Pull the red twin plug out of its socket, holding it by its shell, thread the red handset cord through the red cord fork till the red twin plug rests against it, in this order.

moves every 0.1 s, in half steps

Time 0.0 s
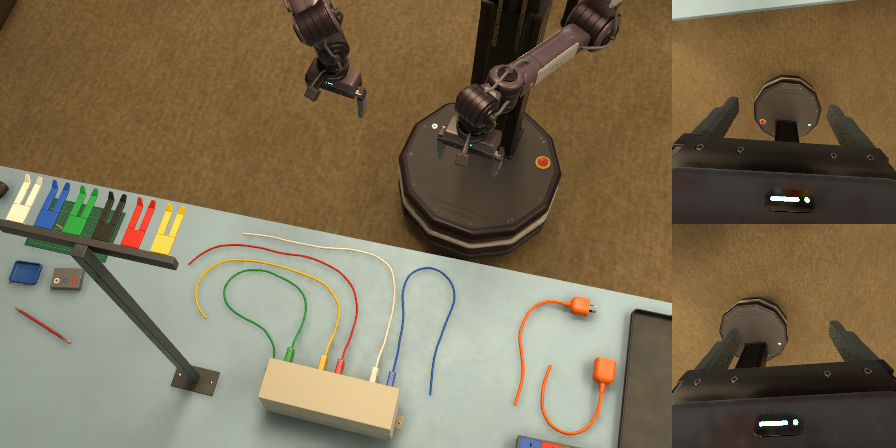C563 R470861507500600500409500542110e441763569 L541861465500600500409500541110e608820525

R502498501 L502498501
B502500501
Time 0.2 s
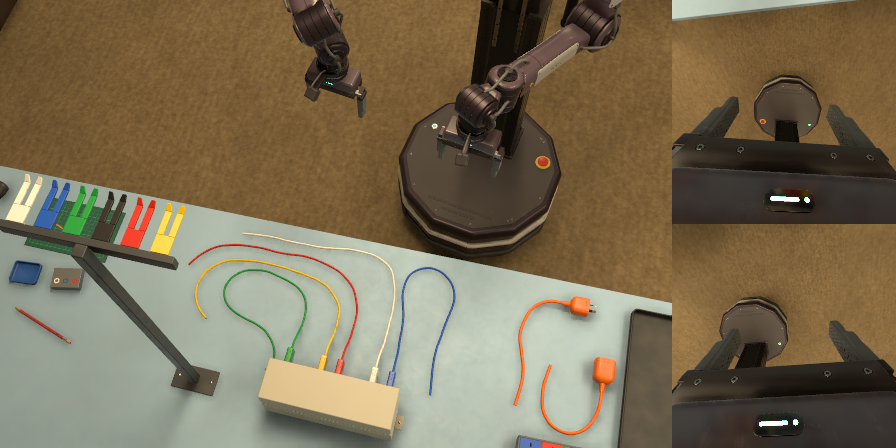C563 R469861507500600500409500542110e441763569 L540860465500600500409500541110e608820524

B506500503
L503500499 B512500506
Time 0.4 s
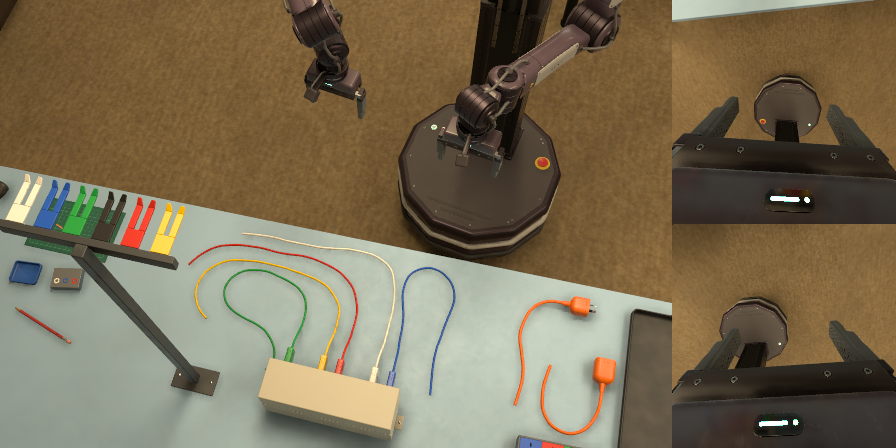C563 R469861506500600500409500541110e441763567 L541860464500600500409500541110e607820524

B519501509
R502500497 B525501512
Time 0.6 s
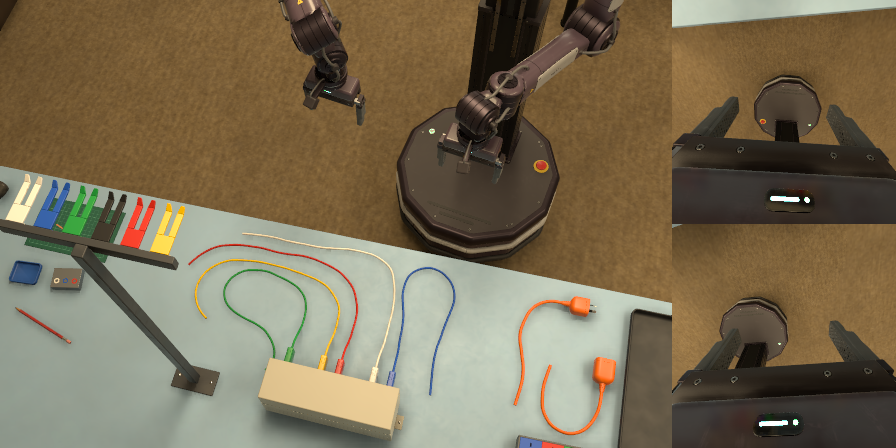C563 R469861501500600500408500540110e439763562 L541860460500600500408500540110e606820520

B531501514
B535501517
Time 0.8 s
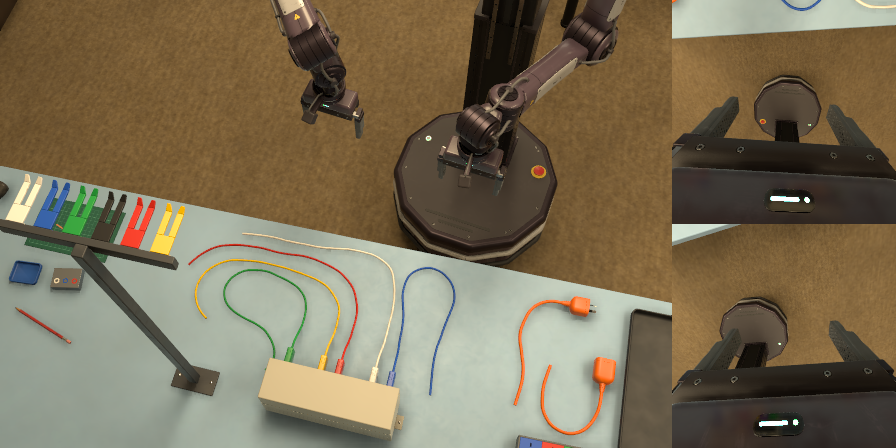C563 R468861492500600500408500538110e437763553 L540861453500600500407500538110e605820515

B539502519
B543502520
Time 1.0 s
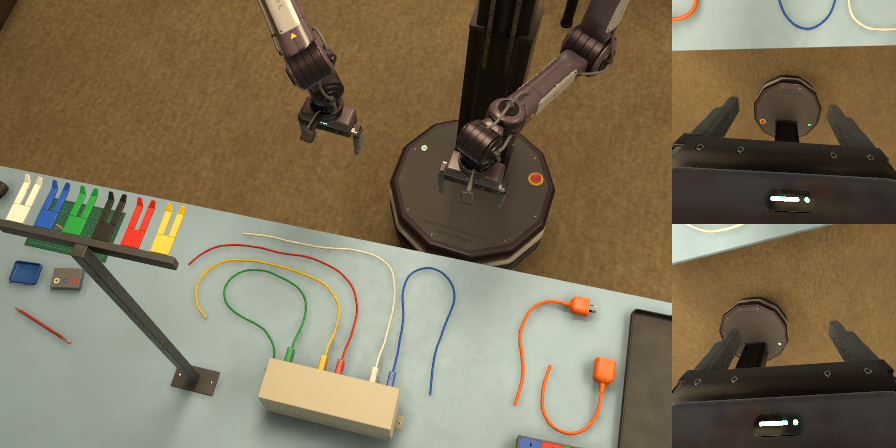C563 R466861479500600500406500535110e434763541 L540860442500600500406500534110e603820508

B547502521
B549503523
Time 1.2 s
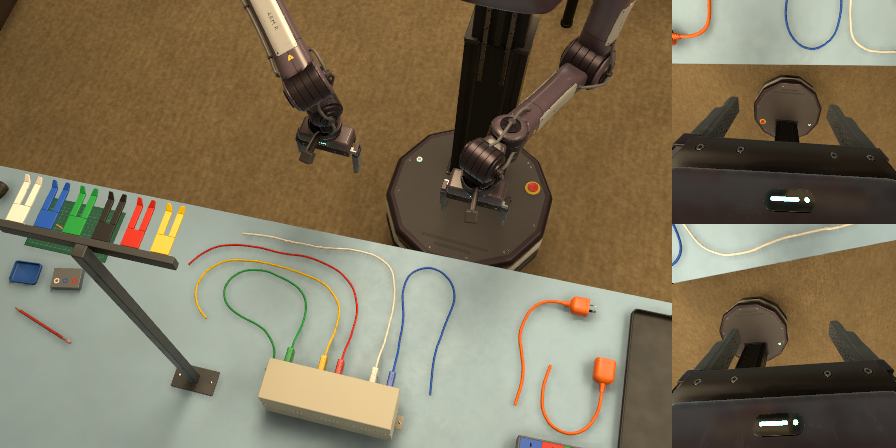C563 R466861466500600500405500532110e432763527 L541860431500600500405500531110e601820500

B550503524
B551503525
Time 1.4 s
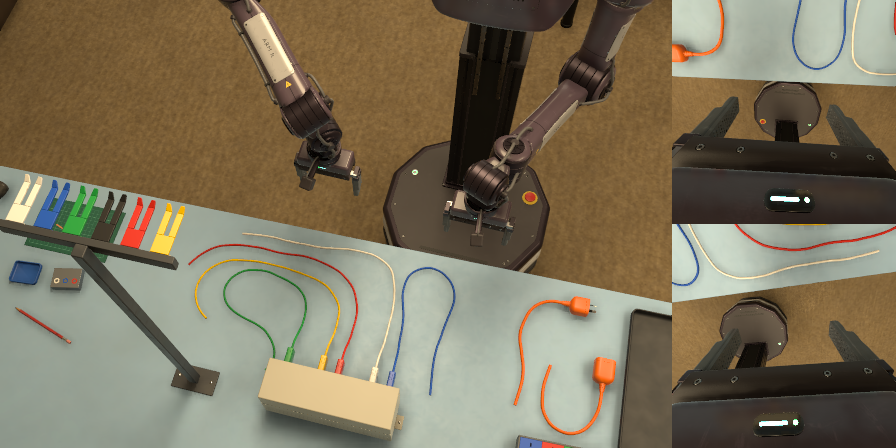C563 R465861455500600500404500529110e429763512 L542861423500600500404500529110e600820491

B551502525
B551502524
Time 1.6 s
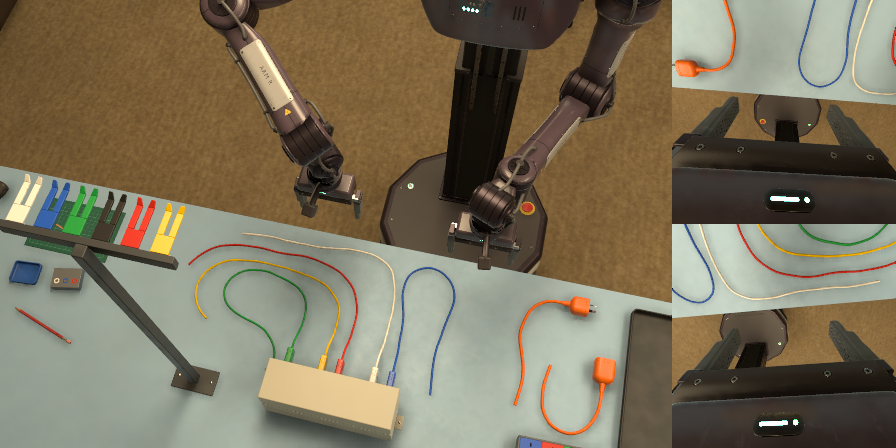C563 R466861436500600500403500524110e427763496 L544861408500600500403500524110e599820481

B549502523
B547503522
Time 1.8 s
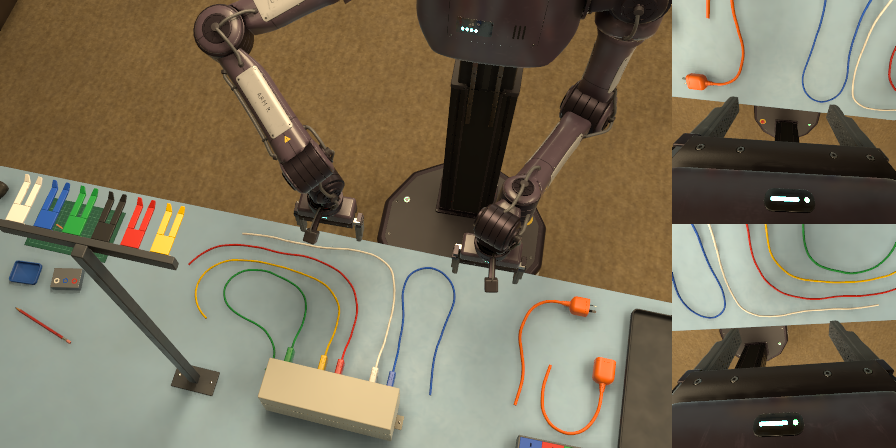C563 R466861426500600500402500522110e426763481 L545861400500600500402500521110e598820472

B543502521
B540502519
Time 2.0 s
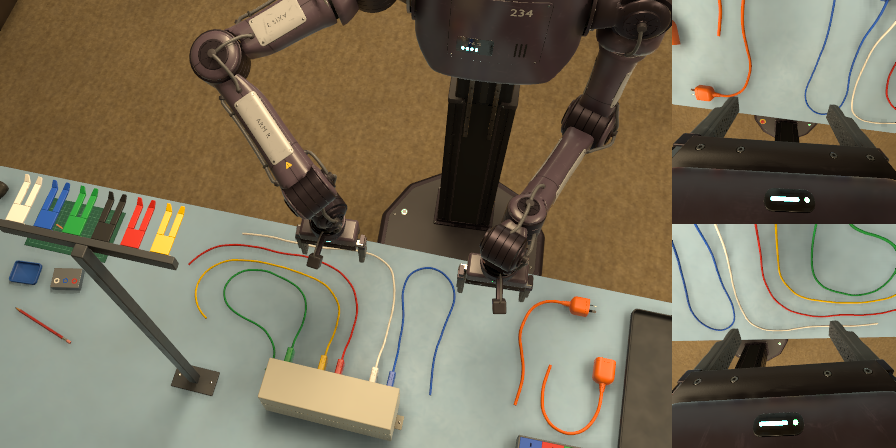C563 R468861411500600500402500518110e425763467 L547861388500600500402500518110e598820464

B536501517
B531501514
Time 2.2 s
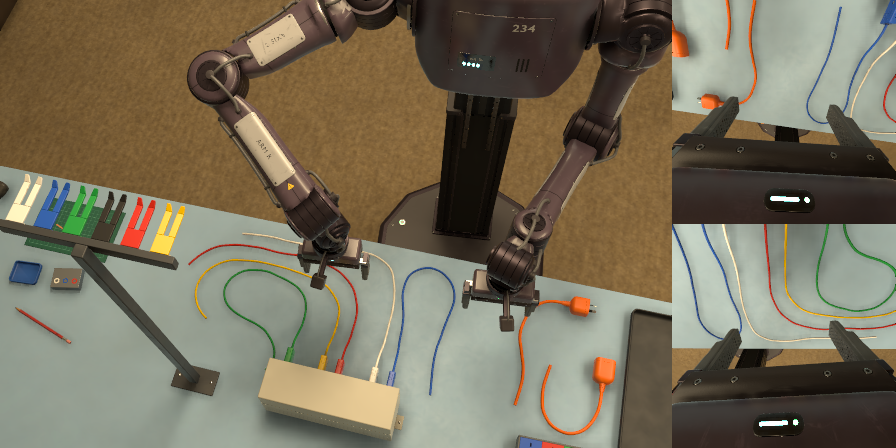C563 R469861401500600500401500516110e425763456 L549861380500600500401500515110e597820458

B525501512
B519501510
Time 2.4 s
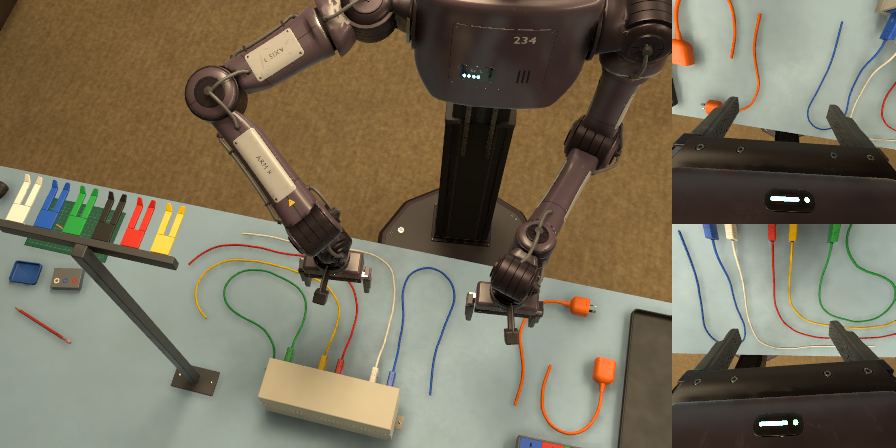C563 R470861395500600500401500514110e425763448 L550861375500600500401500513110e597820453

B514500507
B508500503
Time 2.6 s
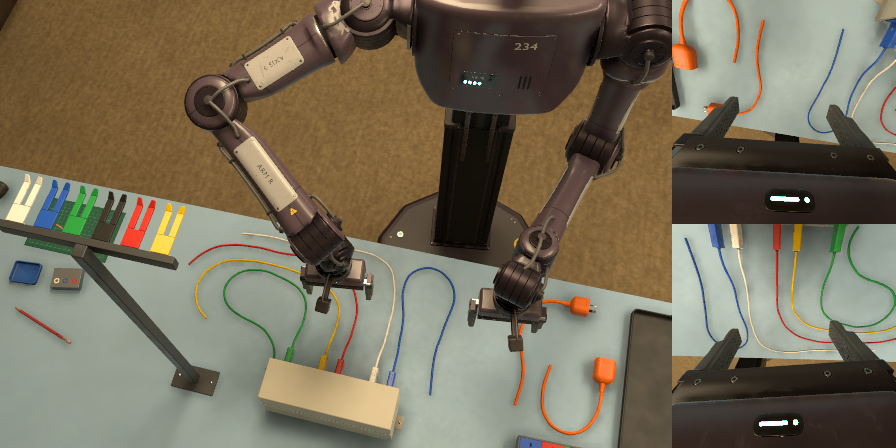C563 R471861391500600500401500513110e425763443 L551861372500600500401500512110e597820450

hold
hold
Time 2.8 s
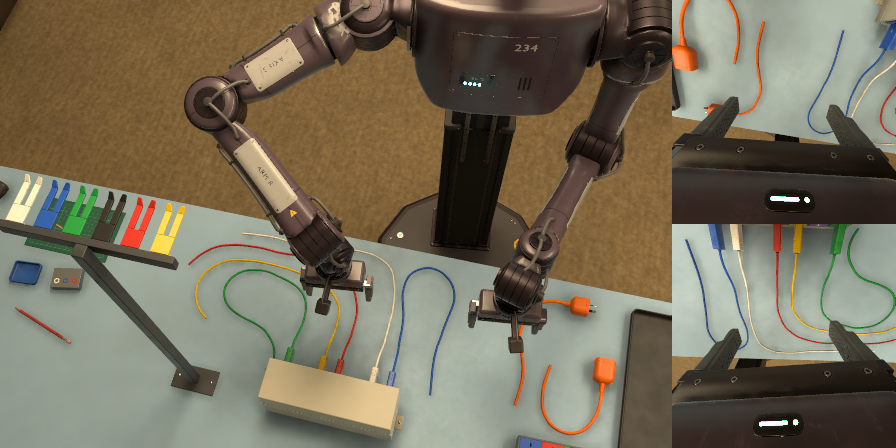C563 R470861391500600500401500513110e425763442 L551861372500600500401500513110e597820449

hold
hold
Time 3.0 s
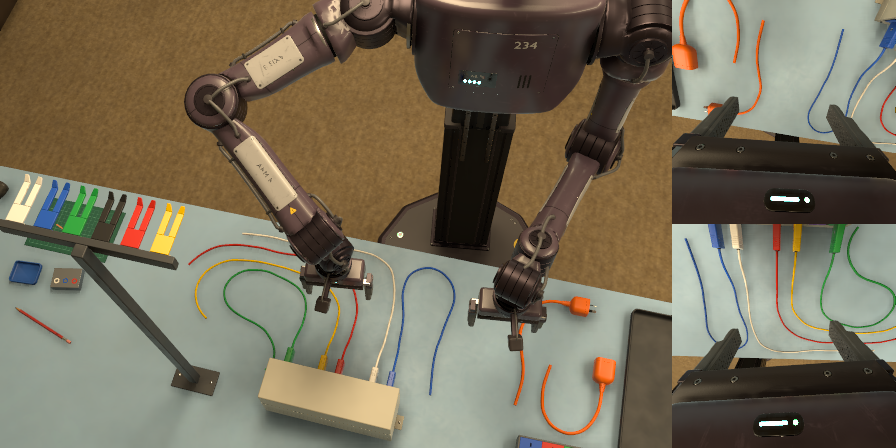C563 R470861392500600500401500513110e425763442 L551860373500600500401500513110e597820449

hold
R501514479497502501460
